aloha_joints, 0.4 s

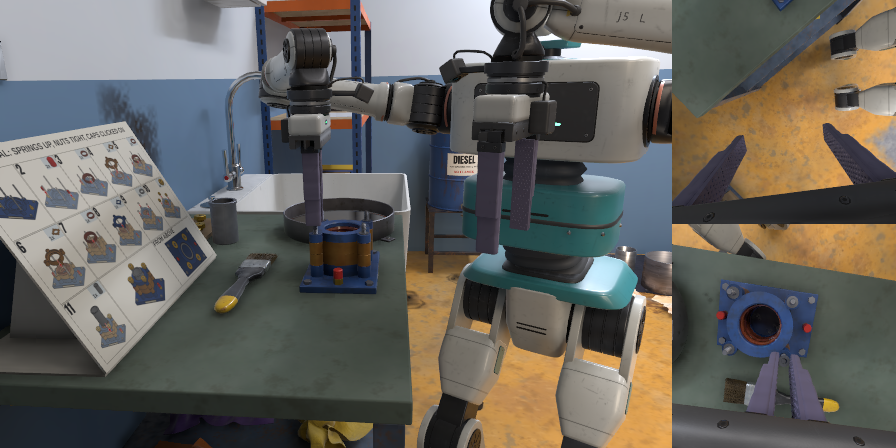R joints 106 54 -90 108 -77 99 -66, 428 -252 115, 0 0 -100, 86 50 0, 15. L joints 106 22 -86 92 106 -99 -18, 443 66 144, 0 0 -100, -100 1 0, 106. Torso joints 302. Base. Camera 1063 267 331, -77 -58 -27, -59 80 -2
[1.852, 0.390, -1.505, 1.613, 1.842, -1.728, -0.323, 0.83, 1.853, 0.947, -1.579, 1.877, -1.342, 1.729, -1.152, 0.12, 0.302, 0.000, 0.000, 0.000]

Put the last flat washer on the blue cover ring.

[1.852, 0.390, -1.505, 1.613, 1.842, -1.728, -0.323, 0.83, 1.833, 0.953, -1.587, 1.888, -1.360, 1.709, -1.151, 0.00, 0.302, 0.000, 0.000, 0.000]
